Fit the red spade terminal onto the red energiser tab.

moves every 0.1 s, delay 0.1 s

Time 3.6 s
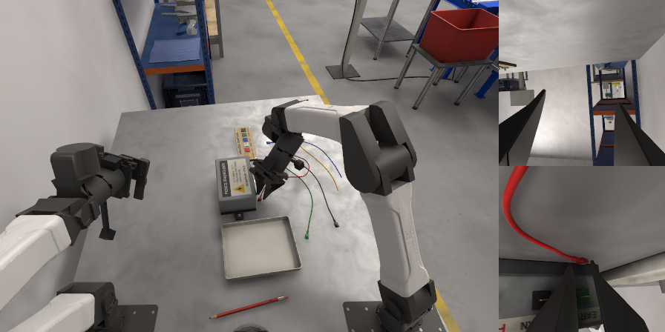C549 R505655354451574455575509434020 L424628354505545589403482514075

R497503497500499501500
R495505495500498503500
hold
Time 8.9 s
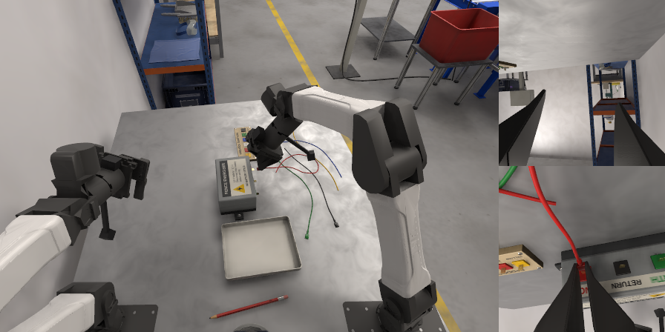C549 R504647375444582495517505402009 L424628354505545589403482514075

R497501499500501497500
R496501499
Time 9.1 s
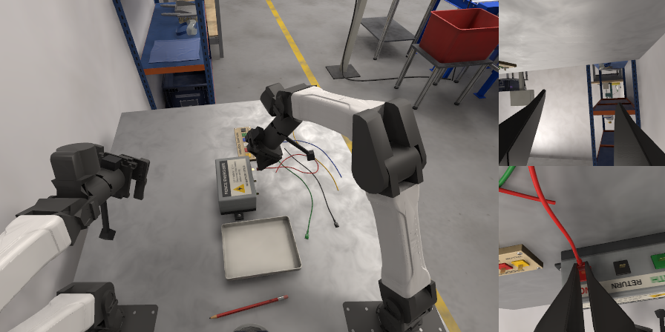C549 R504647375444583495517505402009 L424628354505545589403482514075

R497501500
R497501501
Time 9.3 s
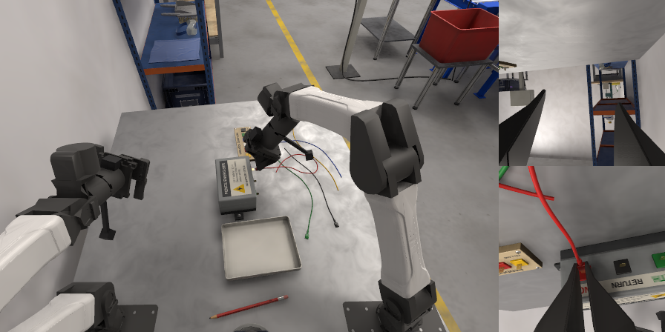C549 R503647375445584495517505402009 L424628354505545589403482514075

R497501501
R496500500500500500500
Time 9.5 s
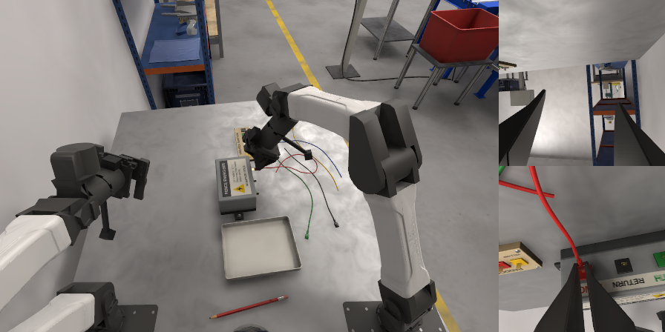C549 R502647376445584495517505402009 L424628354505545589403482514075

R494499499500500501500
R490498498500499504500
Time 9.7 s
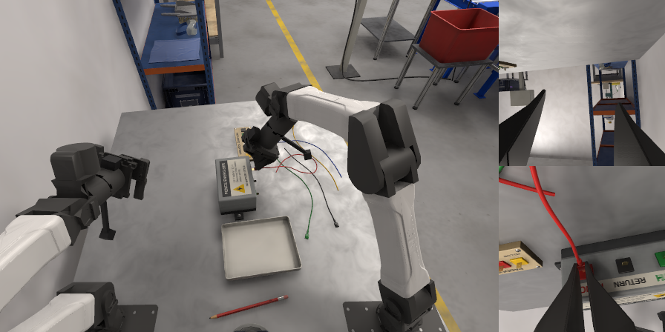C549 R502647376445584495517505402009 L424628354505545589403482514075

R486497497500498506500
R486496497
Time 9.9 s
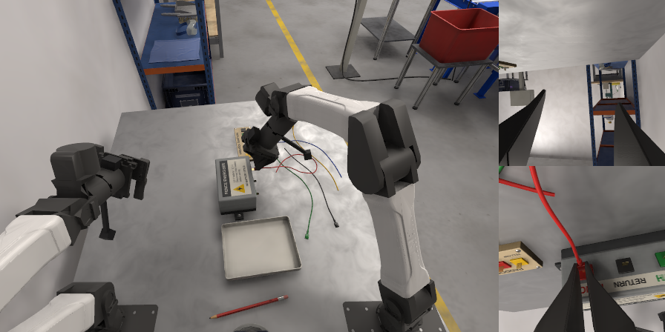C549 R502647375445584496517506402009 L424628354505545589403482514075

R486496498499498506500
hold
R486496498
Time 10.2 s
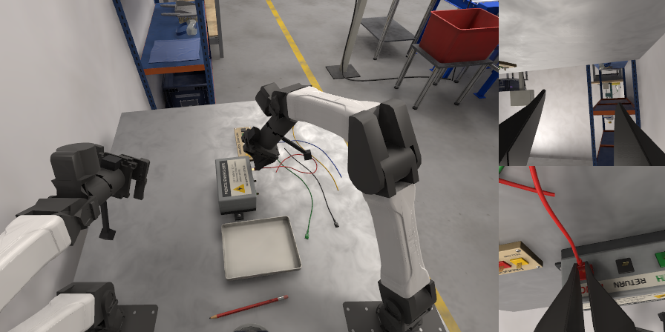C549 R502647375445584495517506402009 L424628354505545589403482514075

R487496498
R493497497499498504500
R498499497499499501500
R499498497
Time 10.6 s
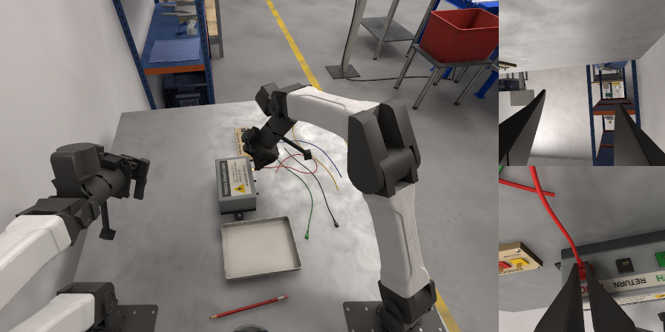C549 R502647375446584495517505402009 L424628354505545589403482514075

R498497498500500501500
hold
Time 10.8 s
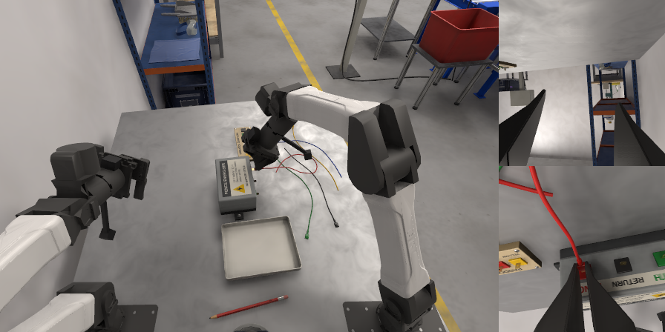C549 R502647375446584495517505402009 L424628354505545589403482514075

hold
R495498498499499502500
R492497498499498504500
R488495498500498505500
R484494497500497507500
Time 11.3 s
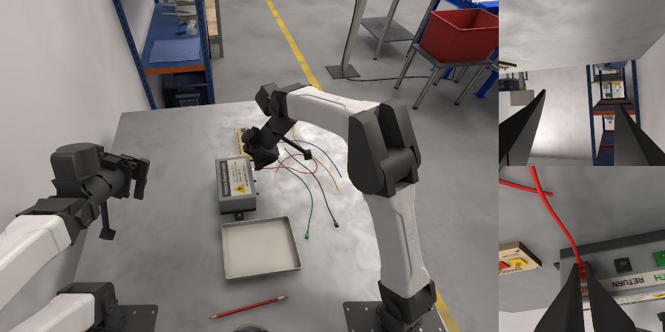C549 R502647375446584495517505402009 L424628354505545589403482514075

hold
hold
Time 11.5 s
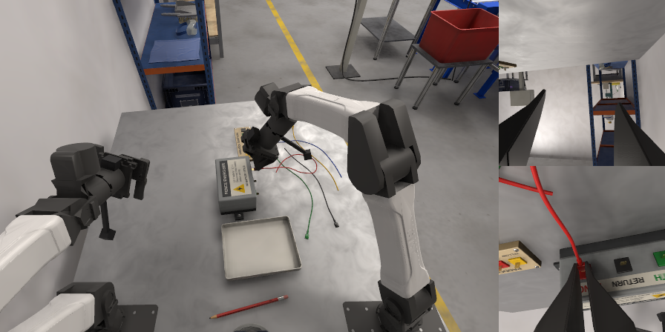C549 R501647375446584495517505402009 L424628354505545589403482514075

R473491496500495510500
R460488494500493514500
R450483492500491520500
